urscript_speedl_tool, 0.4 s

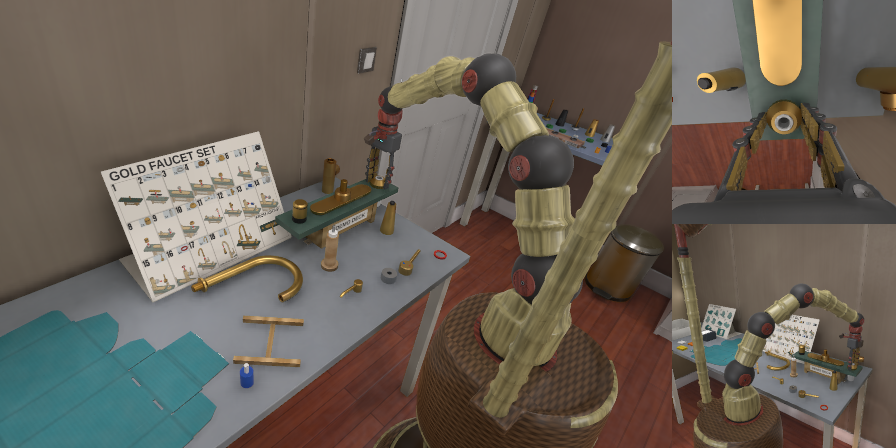R 214 690 1272, 1 100 0, -69 0 73, 55. Base. Camera 818, 5 57 82, 100 -9 0

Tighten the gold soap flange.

speedl(in_tool([0.001, 0.000, 0.000, -0.02, 0.00, 1.07]), a=5)
rq_move(160)
set_base([0.000, 0.000, 0.000])
